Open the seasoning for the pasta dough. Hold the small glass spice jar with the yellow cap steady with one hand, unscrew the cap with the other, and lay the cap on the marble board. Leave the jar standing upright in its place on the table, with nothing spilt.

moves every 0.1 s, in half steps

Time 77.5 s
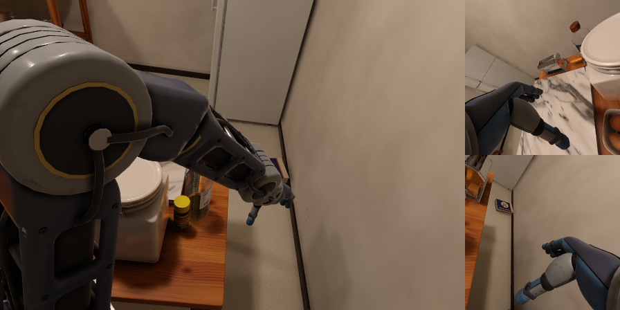C541 R535632358500600500573500569081t513490603i518589604m503590605r489590602e472534296 L414614402500600500427500431080t513510603i518411604m503411605r489410602e418531318

R498498499 L498498499
R498492499 L498494499
R498478499e500482500 L500480497e500482500
R498462499e501464498 L500462497e500464500
R500450497e498454499 L497450498e501456498
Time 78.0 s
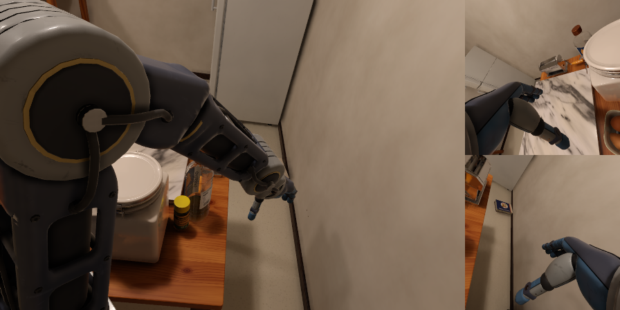C541 R535628358500600500573500569081t513490603i518589604m503590605r489590602e471530295 L415609402500600500427500431080t513510603i518411604m503411605r489410602e418527318

R498448496e495456496 L497448498e501458496
R498452499e497458498 L498452499e500458497
R498460499e502460501 L498462499e499458502
R498476499e507466507 L498476499e500464507
hold
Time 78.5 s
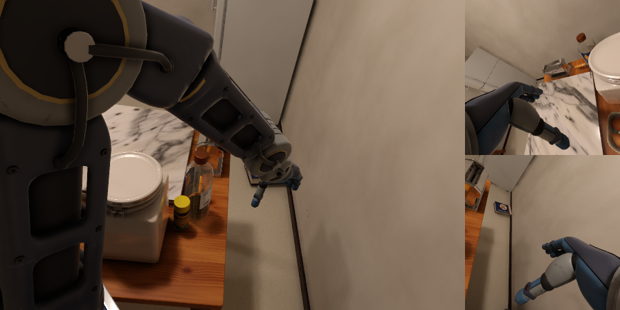C541 R535617358500600500573500569081t513490603i518589604m503590605r489590602e471519295 L414599402500600500428500431080t513510603i518411604m503411605r489410602e418516318

hold
hold
hold
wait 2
Li501500500r500507501
Lm501500500r500532497
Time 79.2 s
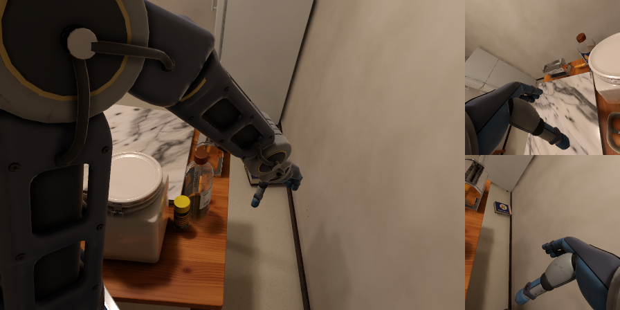C541 R535617358500600500573500569081t513490603i518589604m503590605r489590602e472519296 L414599402500600500427500431080t513510603i518411604m503411605r489412602e418516319

Li502500500m502500500r501553476
Lr502545460
Lr501521460
Lr501504477
hold
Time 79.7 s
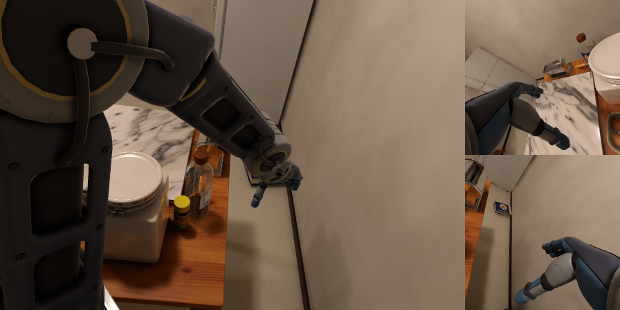C541 R535617358500600500573500569081t513490603i518589604m503590605r489590602e472519296 L414599402500600500427500431080t513511603i520411604m505411605r491466559e418516319

Lr500500497
R497502500502500501500t500511501i500488501m500488500r500488500 L502500497500502500500t500489501i500508501m500512500
R498506503505502504500 L509500494500508500500t500488501
R498508506509502504500t500513500i500488500m500488500r500489500 L513500492500512500500t500493501i500506501m500505500
R499510509509502504500t500504500i500501500m500499500r500495500 L515500493500512500500t500497500i500504500m500503500
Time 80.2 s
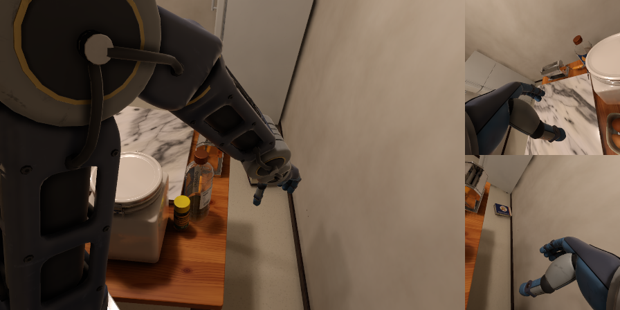C541 R534619359498600503573499568063t513501604i518576605m503578605r490578602e474519295 L416599402500600500424500435067t513500605i520419606m505421605r491466556e418516319

R497512508509502504500t500511500i500494500m500496500r500493500 L515502493500512500500t500493501i500504501m500504500r500500499
R497512508508502506500t500505500i500496500m500495500r500496500 L515502493500512500500t500499500i500502500m500502500
R498508506508502506500i500497500m500495500r500497500 L514500491501512498500t500491500i500504500m500504500
R497510508509502504500t500505500i500498500m500498500 L516500492501512498500t500499500i500498500m500501500
R497510508509504504500t501518498i500490499m500496499r500499500 L516500492500512500500t500503500i500499500m500499500
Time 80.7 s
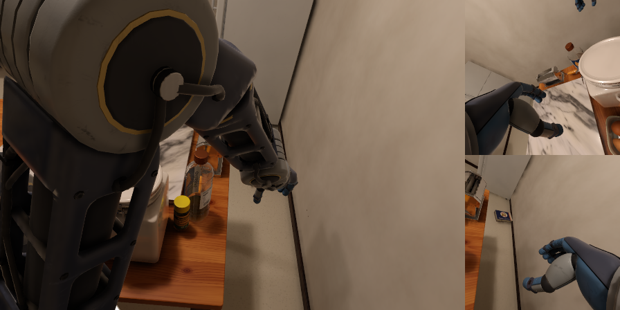C541 R534622361493599511575498567050t513509604i518572606m503572605r490572602e484520292 L421600400500600500417500444056t513493605i520423606m505425605r491466555e418516319

R497510510509502504500t500503500i500499500m500498500 L519500491500514500500
R496510509508502506500t500493500i500502500 L519500491500516500500t500504499i500501499m500498500
R497510508510502507500i500504500 L519502491500516500500
R496510509511502505500 L516502492500514500500
R498514513512504507500t500498500 L523502489500518500500
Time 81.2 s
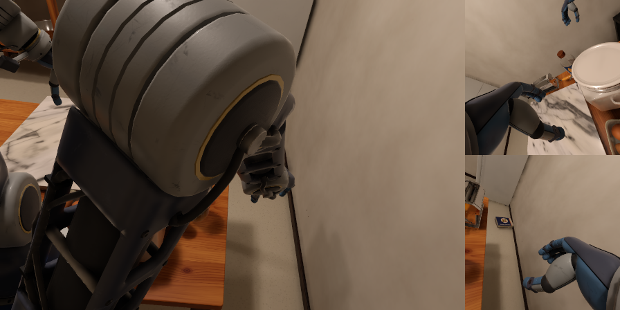C541 R534626364489597519576496564049t513509604i518571605m503570605r490571602e495522288 L426600398500600500411500455063t513499604i520423605m505423605r491466555e418516320

R495528521519506511500e592538473 L542504483500532500500
R494540528528508516500e626562463 L558506478500544500500
R493542530531508518500e634580462 L565508475500550500500
R488542531531508518500 L565508475501550498500
R484544525531508518500 L565508475500550497500
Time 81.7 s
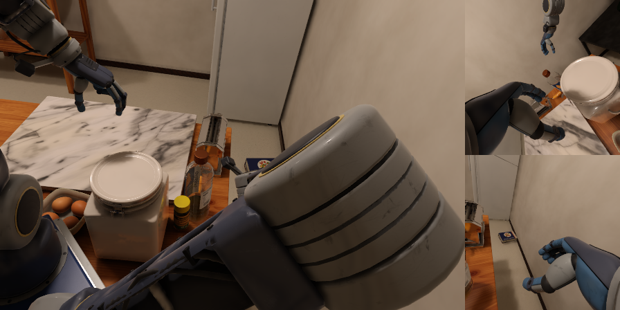C541 R532635372478588542581493558050t513508604i518571605m503570605r490571602e524539280 L441602393500600501400500492064t512499604i520423605m505423605r491466555e418516324

R479546519531508518500 L563508474498550499500
R472546512531508518500 L563508474500550500500
R465546507531508518500 L565508475500548500500
R459546502531508518500 L565508475500548500500
R454546499531508518500 L565508475500550500500
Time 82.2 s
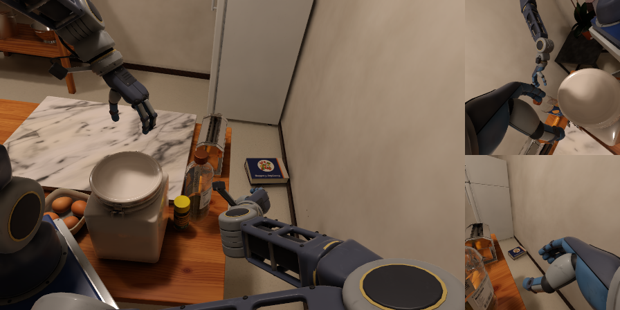C541 R525646377470570565586491550050t513508604i518571605m503570605r490571602e548573274 L457605387500600500406500533064t512499604i520423605m505423605r491466555e420516332

R449546492531508518500 L565508475500550500500
R442548488530508520500e527668483 L565508475500550497500
R436548483530508520500e511672481 L563508474500548497500
R433548481531508518500e494674481 L565508475500548500500
R431548479531508518500 L565508475500550500500
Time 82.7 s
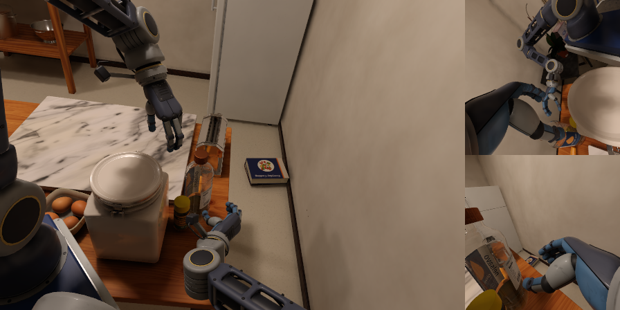C541 R508659374466540585592494540050t513508604i518571605m503570605r490571602e554617269 L476608380500600500434500575064t512499604i520423605m505423605r491466555e425518344

R431546479531508518500e470638500 L565506475500550500500
R433544481530508517500e470604525 L563506474500550500500
R437542481527508517500e473578540 L564508477501548498500
R449532485522506514500e480554545 L564510477500548500500
R465522490514502508500e487530538 L561512478500550500500
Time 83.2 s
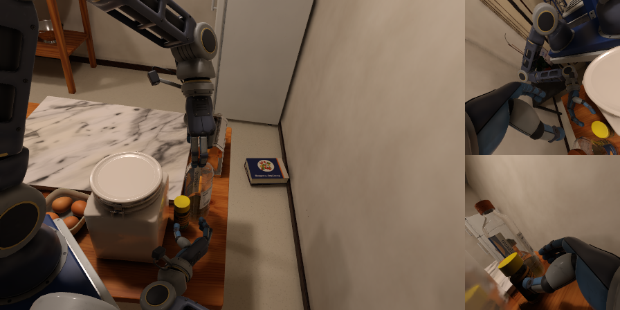C541 R492670370468512594595499532050t513508604i518571605m503570605r490571602e547644275 L494610374500600500475500597064t512499604i520423605m505423605r491466555e436523356

R484510495508500503500e495512521 L552516479500550500500
L546522481500548500500
L539530484498548499500
L532538486500550497500
R498498499 L523544492501550498500
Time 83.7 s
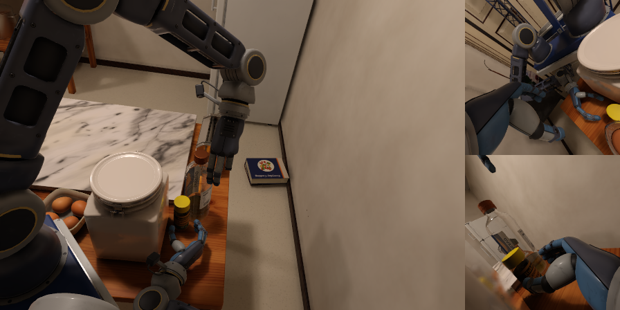C541 R490671369468508594595500532050t513508604i518571605m503570605r490571602e546645278 L506618370500600500521500598064t512499604i520423605m505423605r491466555e450533365

L517548493500550500500
L512552494500548500500
L509552494501546498500
L509546494501542498500
L506536495502534501500
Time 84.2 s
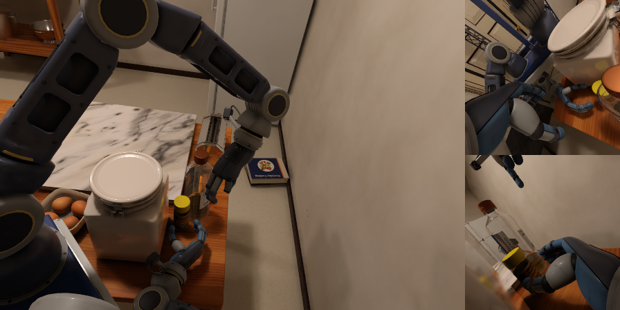C541 R490671369468508594595500532050t513508604i518571605m503570605r490571602e546645278 L510631369501600500560500580064t512499604i520423605m505423605r491466555e462542370

L502518497502518501500
hold
hold
hold
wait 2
L496496499
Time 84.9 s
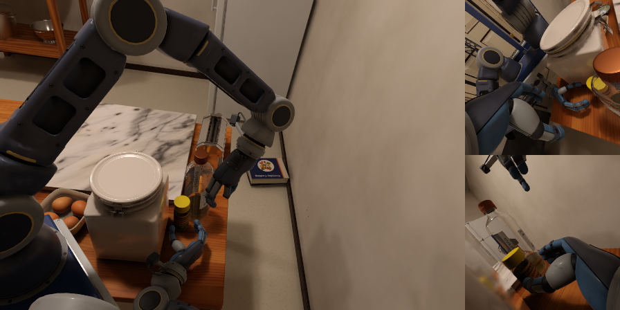C541 R490671369468508594595500532050t513508604i518571605m503570605r490571602e546645278 L511634368500600500566500575064t512499604i520423605m505423605r491466555e464544370

hold
L497498498
hold
hold
R495500514e502492528
R492502529e505482558
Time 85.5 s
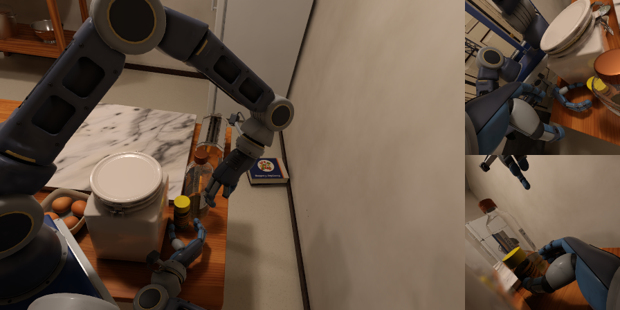C541 R490671371468508594595500532050t513508604i518571605m503570605r490571602e546645280 L511633368500600500566500575064t512499604i520423605m505423605r491466555e464544370

R491502536499498502500e502476568
R491500536e502476566
R491500533500498500500e499474566
R492500529e496476559
R494500515e499482536
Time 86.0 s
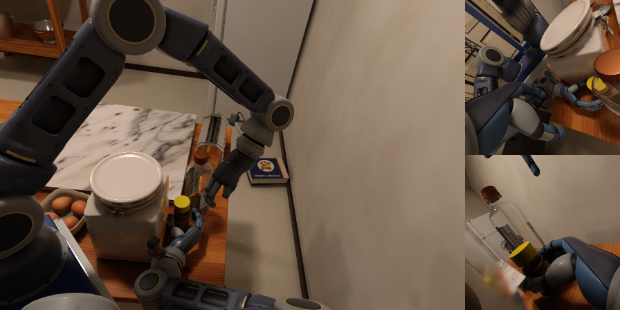C541 R488672379467508594594500534050t513508604i518571605m503570605r490571602e546638297 L511633368500600500566500575064t512499604i520423605m505423605r491466555e464544370

R496498505e501492513
R500498500498500499500e500498500
hold
hold
R497500500
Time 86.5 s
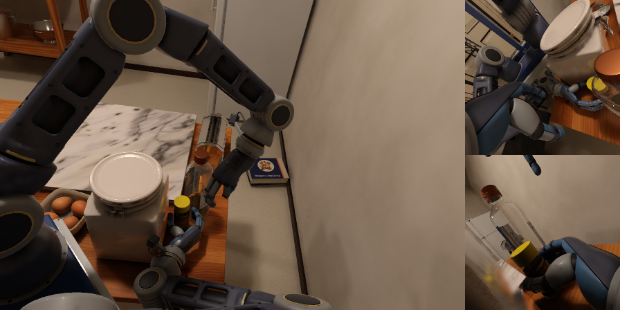C541 R488672380467509594594500533049t513508604i517569605m503570605r490571602e546637299 L511633368500600500566500575064t512499604i520423605m505423605r491466555e464544370

Ri500502500
Rt500505500i500495500m500495500r500495500
hold
Rt500505500i500495500m500495500r500495500
Rt500504500i500495500m500495500r500495500
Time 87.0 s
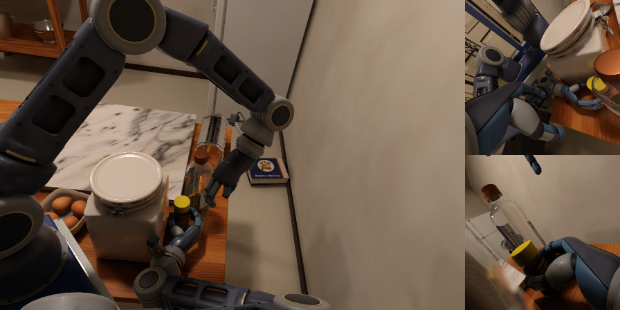C541 R487672380467509594594500534039t513513604i518565605m503565605r490566602e546638299 L511633368500600500566500575064t512499604i520423605m505423605r491466555e464544370

Rt500504500i500495500m500495500r500495500
Rt500499500i501500500m500499500r500494500
Rt500506499i500498499m500499499r500495500
Rt501512498i500496499m500498499r500498499
Rt501516497i499493499m500497499r500498499
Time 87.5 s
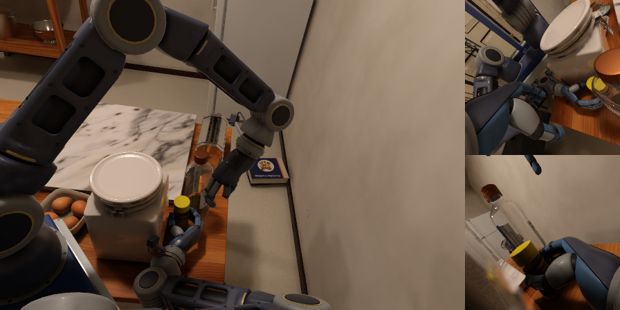C541 R487672380467509594594500534037t513514604i518563605m503563605r489562602e546638299 L511633368500600500566500575064t512499604i520423605m505423605r491466555e464544370

hold
Rt500515498i500491499m500495499r500498500
hold
hold
hold
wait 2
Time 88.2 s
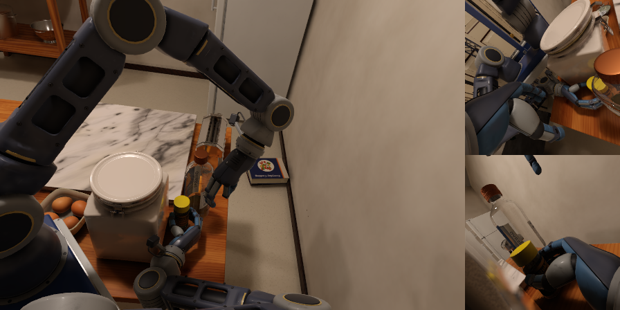C541 R487672380467509594594500534036t513514605i518562605m503563605r489562602e546638299 L511633368500600500566500575064t512499604i520423605m505423605r491466555e464544370

R502492494
R503484485
R509478474
R513476462
R524472460500496500500
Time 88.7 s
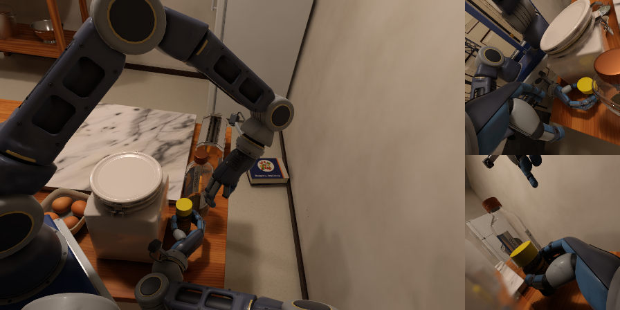C541 R490668374466509594594500534036t513514605i518562605m503563605r489562602e548634295 L511633368500600500566500575064t512499604i520423605m505423605r491466555e464544370

R537468465500490500500
R550460475502482501500
R562456483502476501500
R568456488500474500500
R567456489500476500500
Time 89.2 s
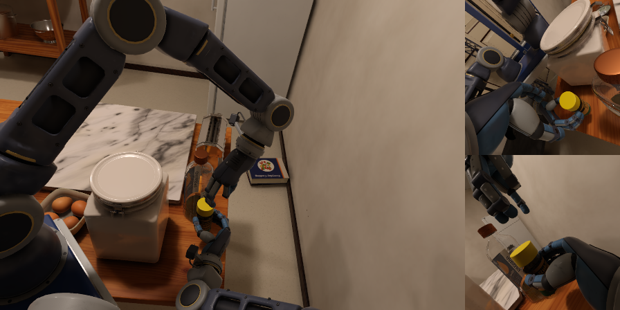C541 R503659369451509587587501549036t512514605i518562605m503563605r489562602e555607279 L511633368500600500566500575064t512499604i520423605m505423605r491466555e464544370

R556462491500480500500
R542472493498484499500
R525482496500490500500
R510490497501496498500
R501496498
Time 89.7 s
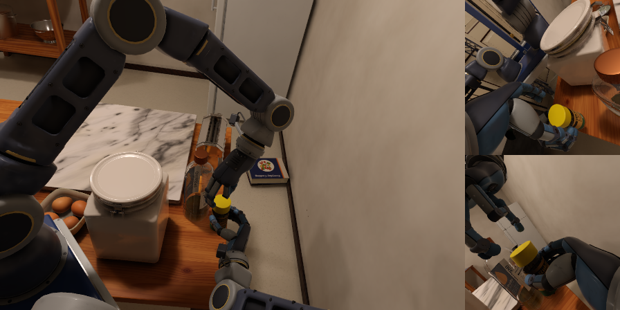C541 R513652367441509580580500559036t512514605i518562605m503563605r489562602e553592271 L511633368500600500566500575064t512499604i520423605m505423605r491466555e464544370

R498498499500500500500
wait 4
R496496499
hold
hold
hold
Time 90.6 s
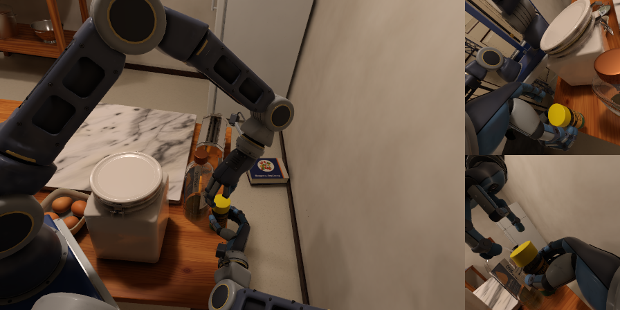C541 R512652367441509580580500559036t512514605i518562605m503563605r489562602e553591271 L511633368500600500566500575064t512499604i520423605m505423605r491466555e464544370

L498510499t500493500i500506500m500505500
L500524500
L500530500t500494500i500506500m500505500
L498528499498500499500t500495500i500506500m500505500
L498526499t500495500i500505500m500505500
